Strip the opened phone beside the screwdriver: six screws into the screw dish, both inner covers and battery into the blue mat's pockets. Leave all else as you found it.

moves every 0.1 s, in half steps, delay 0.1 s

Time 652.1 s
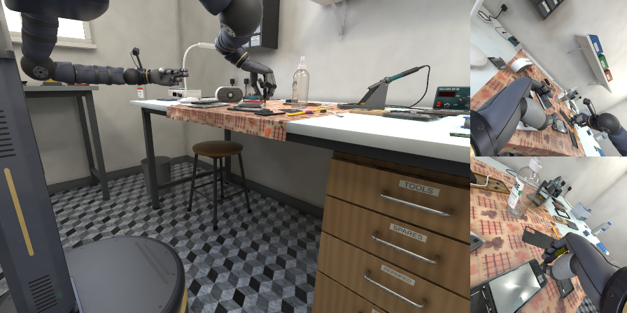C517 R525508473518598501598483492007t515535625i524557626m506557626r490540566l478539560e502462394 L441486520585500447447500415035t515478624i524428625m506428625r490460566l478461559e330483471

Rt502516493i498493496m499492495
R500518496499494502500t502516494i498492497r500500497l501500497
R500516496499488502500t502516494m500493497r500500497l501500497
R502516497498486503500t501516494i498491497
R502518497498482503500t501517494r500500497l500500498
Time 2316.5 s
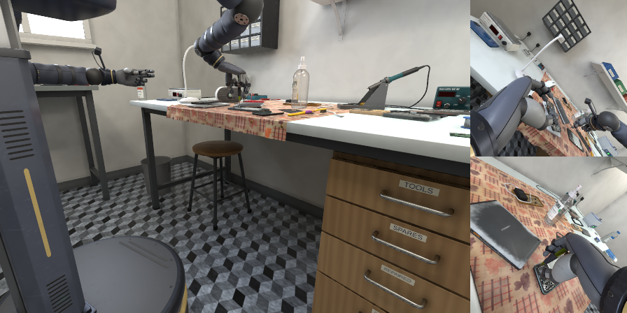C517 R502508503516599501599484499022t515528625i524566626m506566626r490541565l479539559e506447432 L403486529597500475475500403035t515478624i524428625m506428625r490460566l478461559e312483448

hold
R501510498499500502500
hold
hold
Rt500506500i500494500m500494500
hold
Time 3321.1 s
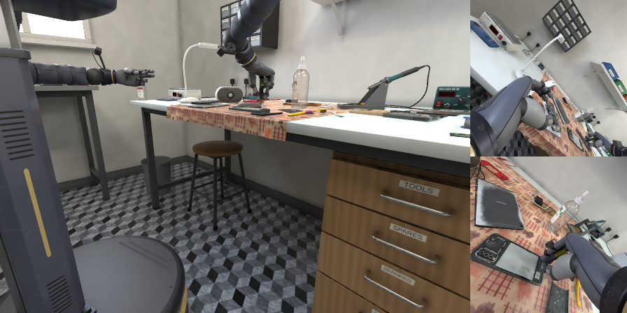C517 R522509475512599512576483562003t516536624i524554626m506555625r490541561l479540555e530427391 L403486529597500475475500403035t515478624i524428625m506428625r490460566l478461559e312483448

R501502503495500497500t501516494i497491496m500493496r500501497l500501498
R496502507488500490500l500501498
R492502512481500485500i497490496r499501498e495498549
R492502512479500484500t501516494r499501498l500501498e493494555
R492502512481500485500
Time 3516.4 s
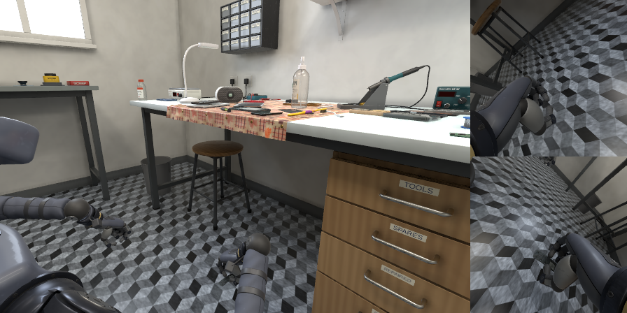C517 R492660418496600504428495569009t518529606i518562609m506544568r490541560l479540555e496640331 L384648449500600500438500422003t518466607i518440608m507456574r490460566l479461560e287594423

Rt499501499 B500500500
R500498500 L500498500
R500492500e500492500 L500492500e500492500
R500486500e500486500 L500486500e500484500
R500478500e500480500 L500480500e500478500
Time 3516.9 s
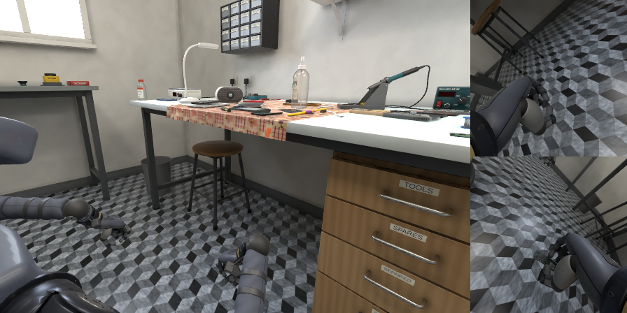C517 R492660418496600503428495569009t517529606i518561609m506544568r490541560l479540555e496640331 L384647449500600500438500422003t518466607i518440608m507456574r490460566l479461560e287593423

R500474500e500474500 L500474500e500474500
R500468500e500466500 L500466500e500468500
R500462500e500462500 L500462500e500462500
R500456500e500460500 L500456500e500460500
R500452500e502458501 L500450500e500458500
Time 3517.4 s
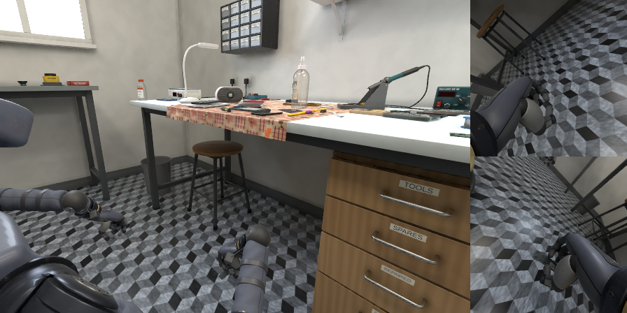C517 R492652418496600503428495569009t517529606i518561609m506544568r490541560l479540555e496632331 L384639449500600500438500422003t518466607i518440608m507456574r490460566l479461560e287585423

R500452500e502458501 L500452500e500458500
R500458500e500460500 L500460500e500460500
R500460500e500460500 L500460500e500460500
R500460500e500460500 L500460500e500460500
R501460498e501460498 L500460500e500460500
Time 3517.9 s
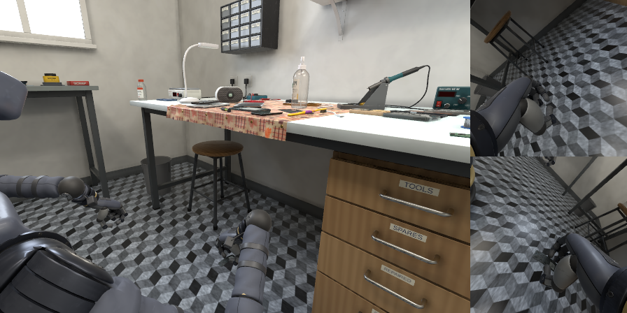C517 R492639418496600504428495569009t517529606i518561609m506544568r490541560l479540555e496620331 L384626449500600500438500422003t518466607i518440608m507456574r490460566l479461560e287574423

R501464498e499462497 L500464500e500462500
R500462500e498462499 L500462500e500462500
R499460502e500460500 L501458498e500460500
R500460500e500460500 L501460498e500460500
R500458500e500460500 L500460500e500460500
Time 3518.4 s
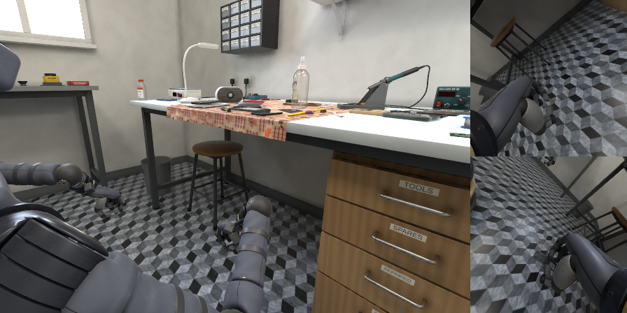C517 R492628418496600504428495569009t517529606i518561609m506544568r490541560l479540555e496609331 L384615449500600500438500422003t518466607i518440608m507456574r490460566l479461560e287563423

R500460500e500460500 L500460500e500460500
R500462500e498460499 L500460500e500460500
R500460500e498460499 L500458500e500458500
R500458500e500460500 L500458500e500458500
R500460500e501460498 L500460500e498460499
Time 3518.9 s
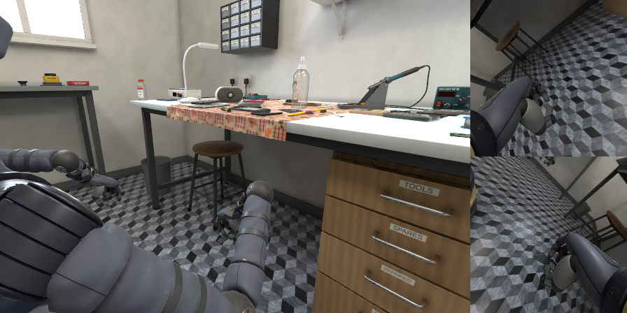C517 R492617418496600503428495569009t517529606i518561609m506544568r490541560l479540555e496598331 L384604449500600500438500422003t518466607i518440608m507456574r490460566l479461560e287551423

R500462500e501460498 L500462500e498460499
R500462500e500460500 L500462500e500460500
R500458500e500460500 L500458500e500460500
R500458500e500460500 L500458500e500460500
R500460500e500460500 L500462500e500460500
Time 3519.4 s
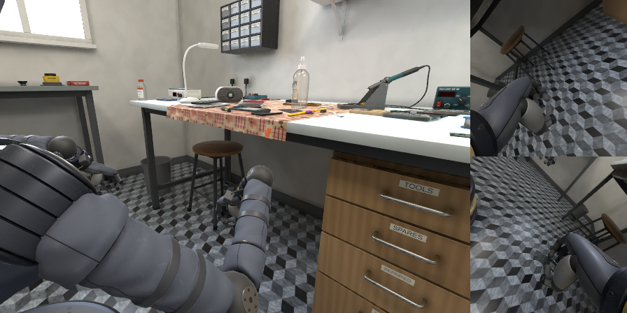C517 R492605418496600503428495569009t517529606i518561609m506544568r490541560l479540555e496586331 L384593449500600500438500422003t518466607i518440608m507456574r490460566l479461560e287540423

R500462500e498462499 L500462500e500460500
R500460500e500460500 L500458500e500460500
R500460500e500460500 L500460500e500460500
R501458498e500460500 L498460499e498460499
R498462499e498462499 L500462500e500462500
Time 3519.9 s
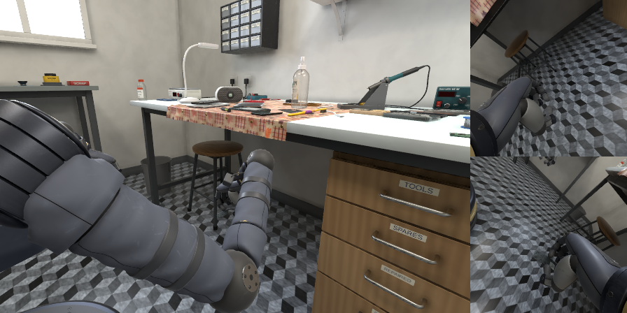C517 R492594418496600504428495569009t517529606i518561609m506544568r490541560l479540555e496575331 L384581449500600500438500422003t518466607i518440608m507456574r490460566l479461560e287529423

R498460499e500460500 L500460500e500460500
R500460500e500460500 L500460500e500460500
R502460501e500460500 L500460500e500460500
R500462500e500460500 L500462500e500460500
R500460500e500460500 L500460500e500460500
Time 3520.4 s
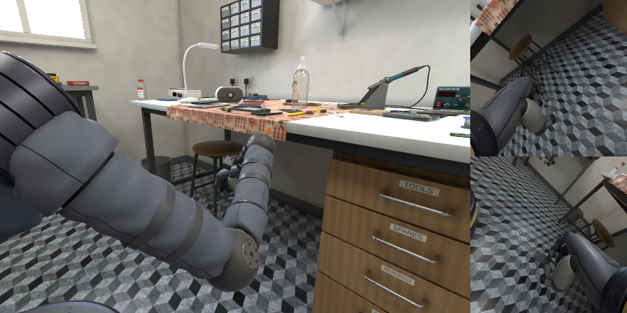C517 R492583418496600504428495569009t517529606i518561609m506544568r490541560l479540555e496564331 L384570449500600500438500422003t518466607i518440608m507456574r490460566l479461560e287518423

R500458500e500460500 L500458500e500460500
R500460500t499500500i501496498e500460500 L501460498e500460500
R500458500e500460500 L501458498e500460500
R500460500e500460500 L500460500e500460500
R500460500e500460500 L500460500e500460500
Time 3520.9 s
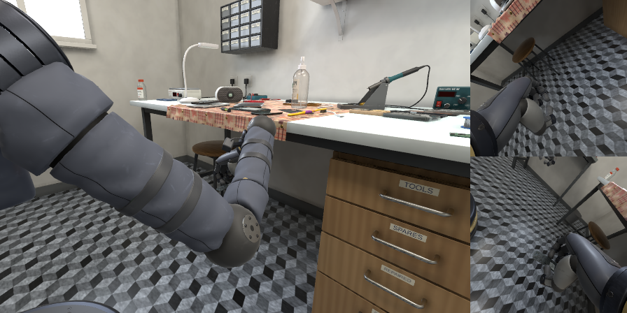C517 R492572418496600503428495569009t517528607i518561608m506544568r490541560l479540555e496553331 L384559449500600500438500422003t518466607i518440608m507456574r490460566l479461560e287507423

R500464500e499460497 L500462500e500460500
R500468500e498462496 L500468500e500462500
R501474498e498466496 L500474500e500466500
R500480500t500502498e498476499 L500480500e500476500
R500486500e500486500 L500486500e500486500
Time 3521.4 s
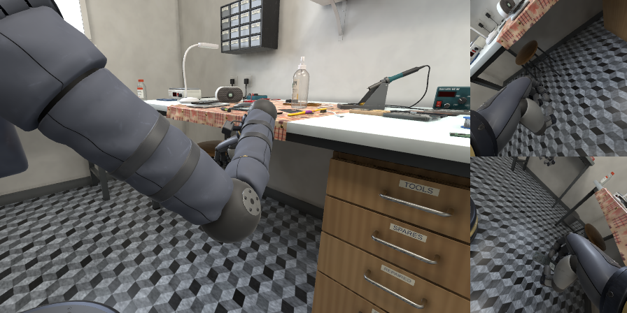C517 R492562418496600503428495569010t517528607i518561608m506544568r490541560l479540555e496542331 L384550449500600500438500422003t518466607i518440608m507456574r490460566l479461560e287496423

R500492500
hold
R500496500
hold
hold
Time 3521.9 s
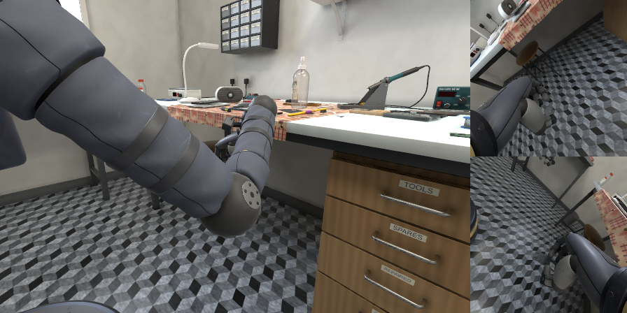C517 R492561418496600503428495569009t517528606i518561608m506544568r490541560l479540555e496540331 L384548449500600500438500422003t518466607i518440608m507456574r490460566l479461560e287494423

hold
R500496500 L500496500
R500490500e500490500 L500490500e500490500
R500482500e498482499 L500480500e500480500
R500474500e498474499 L500472500e500472500
R498468499e500466500 L498466499e500466500
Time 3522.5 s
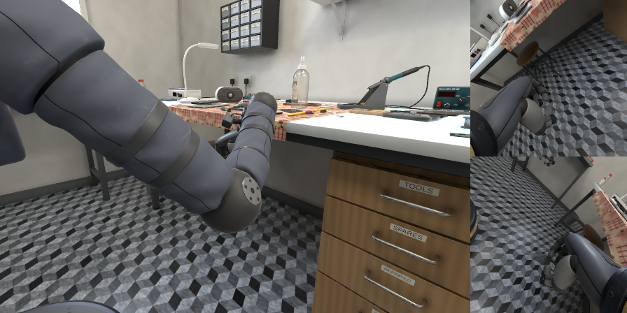C517 R492558418496600504428495569009t517528606i518561608m506544568r490541560l479540555e496538331 L384546449500600500438500422003t518466607i518440608m507456574r490460566l479461560e287492423

R500458500e500460500 L500460500e498460499
R500452500e502456501 L500452500e500458500
R500448500e503456502 L500448500e500456500
R500454500e502458501 L500454500e500458500
R500460500e500460500 L501460498e500460500
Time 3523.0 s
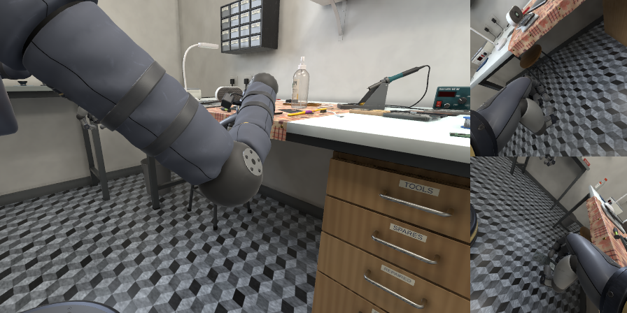C517 R492546418496600504428495569009t517528606i518561608m506544568r490541560l479540555e496527331 L384534449500600500438500422003t518466607i518440608m507456574r490460566l479461560e287481423

R500462500t501501499e498460499 L501462498e500460500
R500458500e500458500 L500456500e500458500
R500458500e500460500 L500458500e500458500
R501462498e500462500 L500462500e500460500
R500460500e500462500 L500460500e500462500
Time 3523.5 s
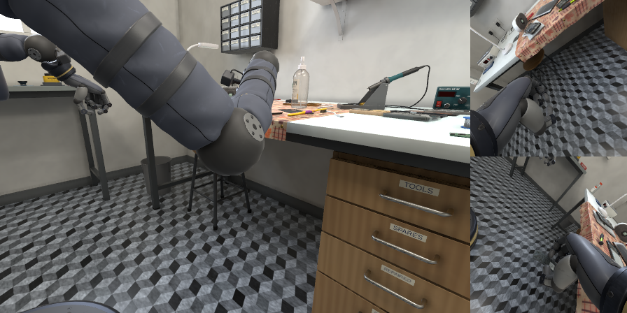C517 R492535418496600504428495569009t518528606i518561608m506544568r490541560l479540555e496516331 L384522449500600500438500422003t518466607i518440608m507456574r490460566l479461560e287470423

R500460500e500460500 L500460500e500462500
R498462499e498460499 L498462499e500460500
R498460499e499460497 L500460500e500458500
R500460500e500460500 L500460500e500460500
R502458501e500460500 L500458500e500460500
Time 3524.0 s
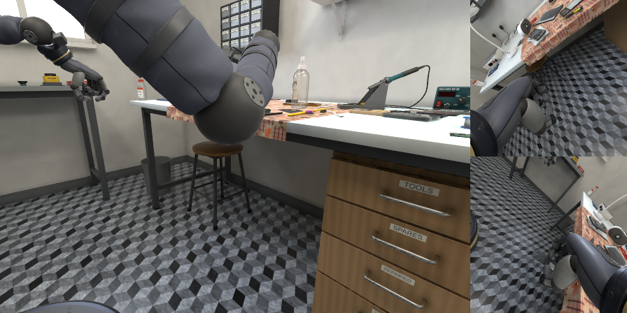C517 R492524418496600503428495569009t518528606i518561608m506544568r490541560l479540555e496505331 L384511449500600500438500422003t518466607i518440608m507456574r490460566l479461560e287458423

R500460500e500460500 L500460500e500460500
R500458500e500460500 L500460500e500460500
R501458498e500460500 L500460500e500460500
R500458500e500460500 L500458500e500460500
R500460500e500460500 L500460500e500460500
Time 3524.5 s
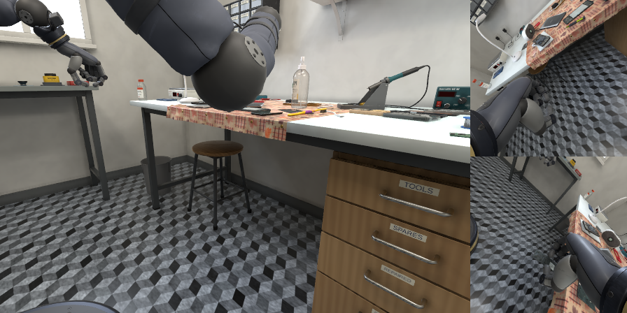C517 R492512418496600504428495569009t518528606i518561608m506544568r490541560l479540555e496494331 L384500449500600500438500422003t518466607i518440608m507456574r490460566l479461560e287447423

R500462500e501460498 L501462498e500460500
R500462500e501460498 L500460500e500460500
R500460500e500460500 L500460500e500462500
R500460500e500460500 L500460500e500460500
R500462500e498462499 L500462500e500460500
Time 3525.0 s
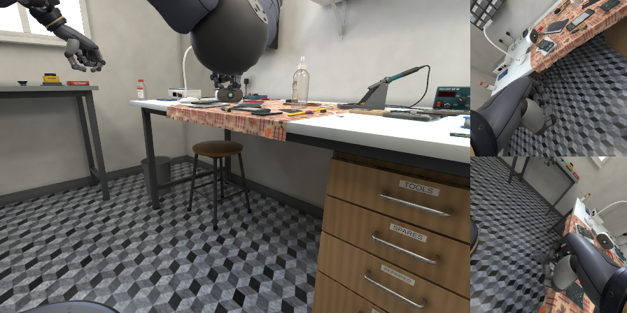C517 R492501418496600503428495569009t518528606i518561608m506544568r490541560l479540555e496482331 L384489449500600500438500422003t518466607i518440608m507456574r490460566l479461560e287436423

R500462500e498462499 L500462500e500462500
R500466500e498462499 L500466500e500462500
R500472500e498464496 L500472500e500464500
R498482499e498476496 L500480500e500476500
R500490500e498490499 Le500488500
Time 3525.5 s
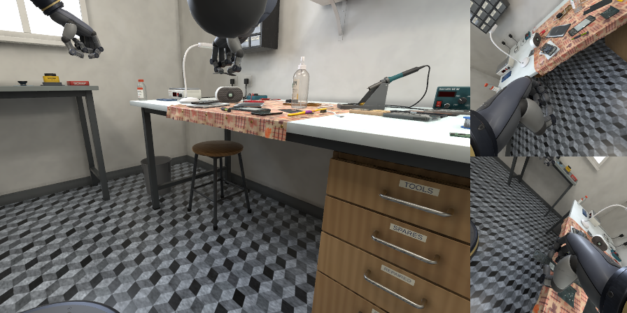C517 R492492418496600503428495569009t518528606i518561608m506544568r490541560l479540555e496472331 L384479449500600500438500422003t518466607i518440608m507456574r490460566l479461560e287425423

R500496500
L500498500
hold
hold
hold
B500500499
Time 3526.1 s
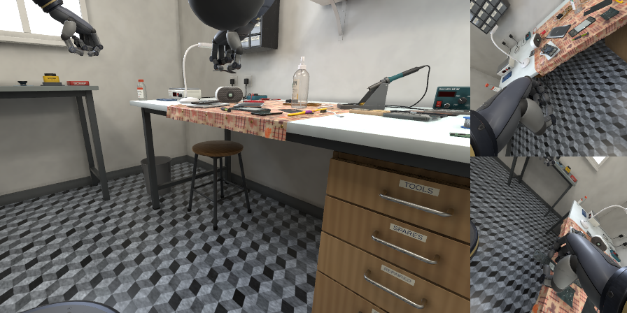C517 R492491418496600503428495569009t518528606i518561608m506544568r490541560l479540555e496471331 L384478449500600500438500422003t518466607i518440608m507456574r490460566l479461560e287424423

B500500494
B500500487
B500500480
B500500474
R501500498 L503498499 B500500468
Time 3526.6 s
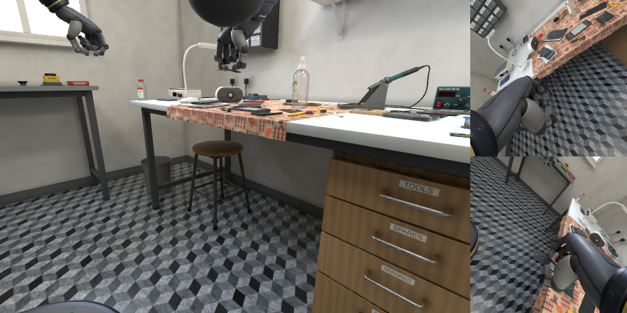C517 R496491413497600504431495572009t518528606i518561608m506544568r490541560l479540555e496470327 L389478449500600500434500425003t518466607i518440608m507456574r490460566l479461560e291424427

R501500498 B500500462
B500500457
R501498498 B500500451
B500500446
R501500498 B500500441
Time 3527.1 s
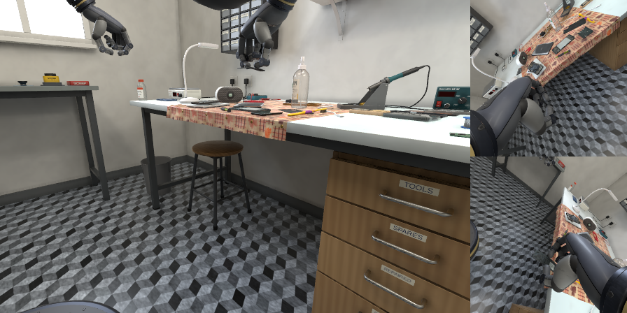C517 R510490393497600504444495583009t518528606i518561608m506544568r490541560l479540555e496470310 L411478446500600500423500437003t518466607i518440608m507456574r490460566l479461560e308424440

R501500498 L501500498 B500500437
B500500433
B500500429
B500500426
B500500423
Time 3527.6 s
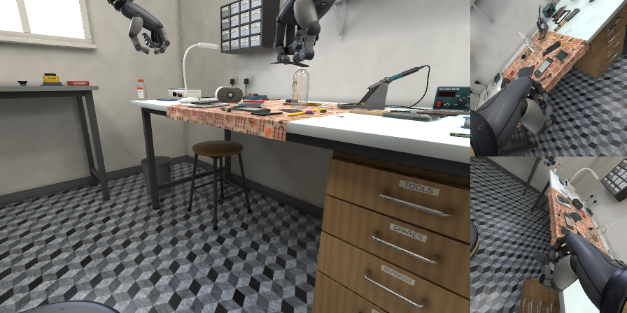C517 R524491359498600505467495594009t518528606i518561608m506544568r490541560l479540555e489470282 L442478435500600500409500458003t518466607i518440608m507456574r490460566l479461560e340424455

B500500421
L501498498 B500500419
B500500418
R499500497 B500500417
B500500417
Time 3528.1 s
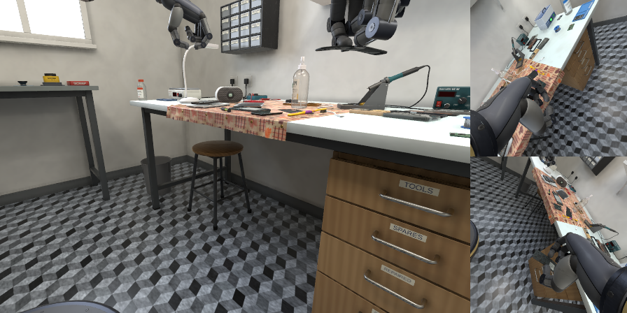C517 R529491314500600505498495600009t518528606i518561608m506544568r490541560l479540555e472470252 L474478412500600500401500488003t518466607i518440608m507456574r490460566l479461560e383424462

B500500417
B500500418
B500500419
B500500421
B500500423
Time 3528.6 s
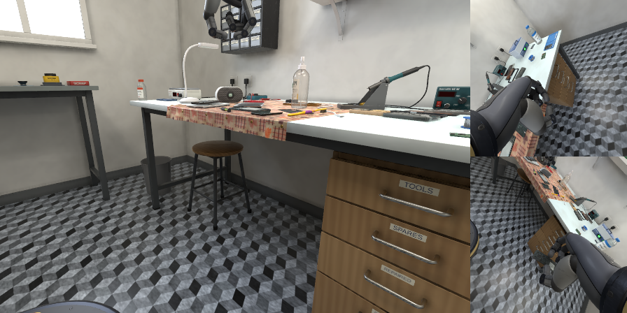C517 R519491269501600505529495596009t518528606i518561608m506544568r490541560l479540555e446470228 L498478379500600500402500520003t518466607i518440608m507456574r490460566l479461560e428424455

B500500426
L499500502 B500500429
B500500433
R501498503 B500500438
B500500443
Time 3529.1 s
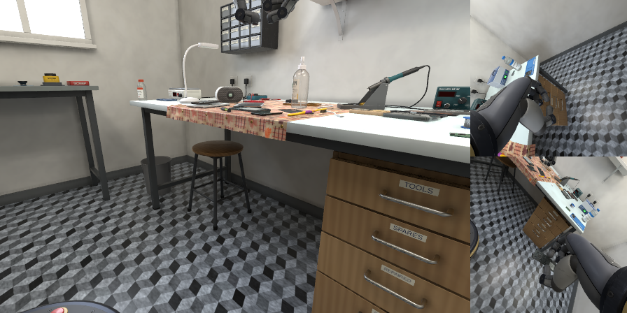C517 R500491234503600504554495584009t518528606i518561608m506544568r490541560l479540555e417470214 L510478346500600500411500546003t518466607i518440608m507456574r490460566l479461560e463424438

B500500447
R500500500 B500500452
B500500458
B500500464
B500500469
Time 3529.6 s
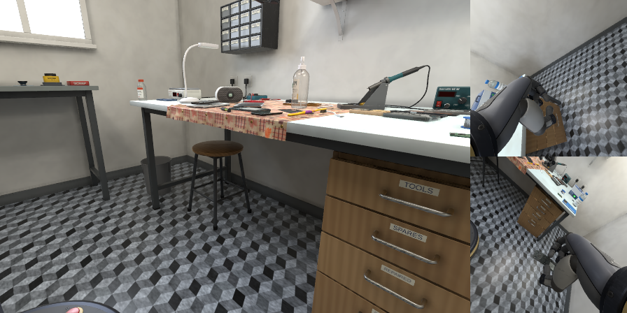C517 R481491214504600504569495572009t518528606i518561608m506544568r490541560l479540555e396470210 L512478322500600500421500562003t518466607i518440608m507456574r490460566l479461560e484424420

R502500501 L501500503 B500500475
B500500482
R502498504 L501500503 B500500489
B500500495
B503500499
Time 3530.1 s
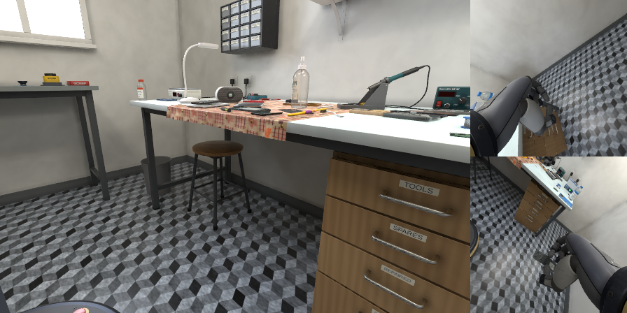C517 R473490207504600504574495567009t518528606i518561608m506544568r490541560l479540555e386470209 L512478313500600500426500567003t518466607i518440608m507456574r490460566l479461560e492424411

R500500500 B509500500
B516500501
B523500501
B531500500
B538500500
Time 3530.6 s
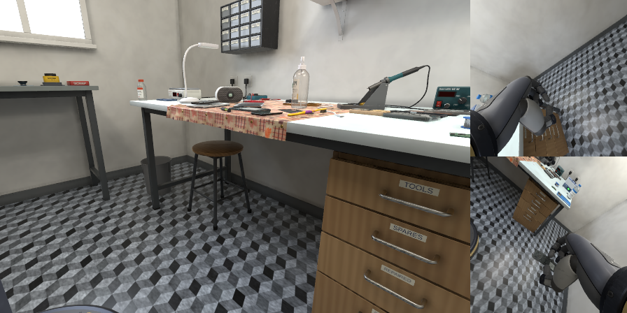C517 R480490203504600503574495567009t518528606i518561608m506544568r490541560l479540555e392470206 L519478309500600500426500567003t518466607i518440608m507456574r490460566l479461560e498424408

L501500498 B543500500
B548500500
B554500500
B559500500
B562500500
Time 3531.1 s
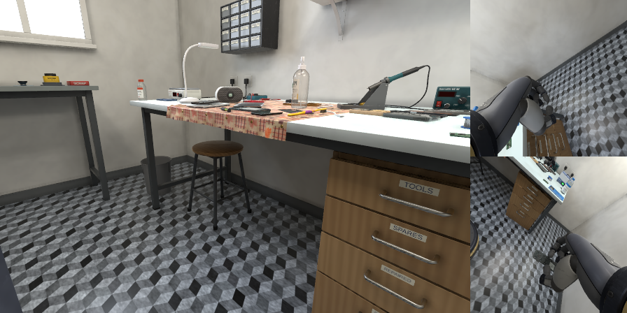C517 R503490189504600503574495567009t518528606i518561608m506544568r490541560l479540555e413470192 L541478295500600500426500567003t518466607i518440608m507456574r490460566l479461560e519424394

B565500501
B567500501
B569500500
B570500500
B570500500
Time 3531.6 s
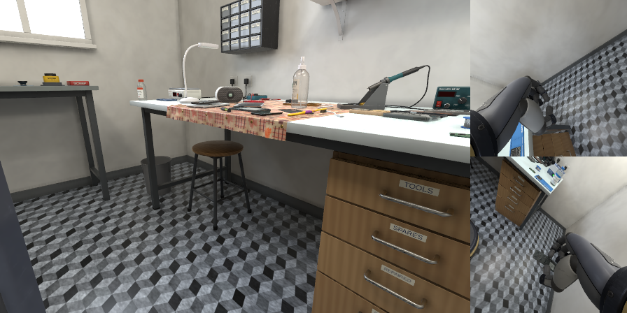C517 R534490169504600503574495567009t518528606i518561608m506544568r490541560l479540555e444470173 L572478275500600500426500567003t518466607i518440608m507456574r490460566l479461560e550424375

B570500500
B568500500
B565500500
Rt499502499i500497499 B562500500
B559500500
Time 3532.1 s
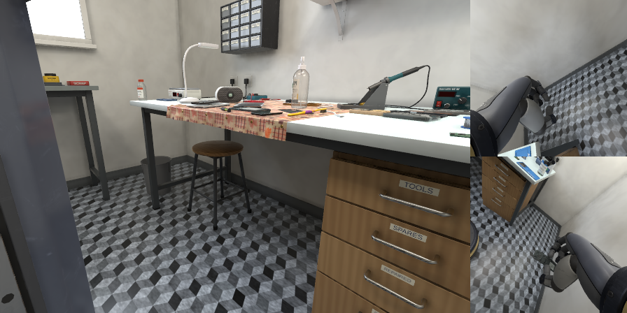C517 R566491148504600504574495567009t518528606i518561608m506544568r490541560l479540555e476470152 L604478254500600500426500567003t518466607i518440608m507456574r490460566l479461560e582424354

B555500500
B550500500
B544500501
B537500501
B531500500
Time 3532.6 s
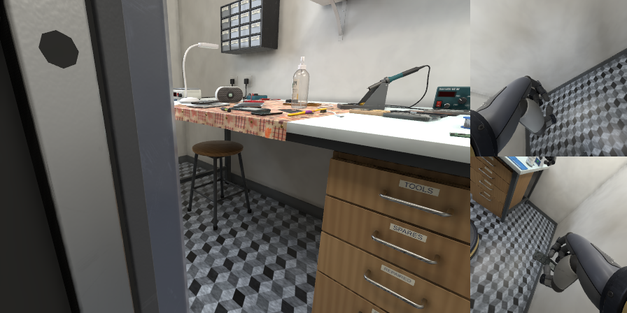C517 R590491133504600504574495567009t517528607i518561609m506544568r490541560l479540555e501470136 L628478239500600500426500567003t518466607i518440608m507456574r490460566l479461560e607424338

B525500500
B517500500
B510500500
hold
B500500504
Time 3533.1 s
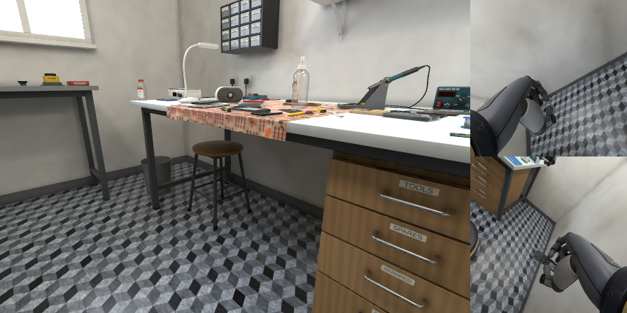C517 R599491127504600504574495567009t517528607i518561609m506544568r490541560l479540555e511470130 L637478233500600500426500567003t518466607i518440608m507456574r490460566l479461560e617424332

B499500511
B500500519
B500500526
L501502503 B500500532
B500500538
